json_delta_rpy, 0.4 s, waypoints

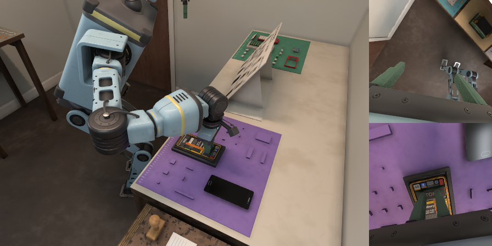R 423 -439 33, 1 0 -100, -46 -89 -1, 20. L 344 430 209, 0 0 -100, 0 -100 0, 110. Base. Camera 332 -1022 689, 0 74 -68, 100 0 0

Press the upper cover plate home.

{"right": {"position": {"x": -0.9, "y": 0.0, "z": -1.0}, "rotation": {"roll": 0.2, "pitch": 0.7, "yaw": 0.1}}, "left": {"position": {"x": 1.5, "y": -1.2, "z": -0.1}, "rotation": {"roll": 0.1, "pitch": 0.1, "yaw": 0.0}}}
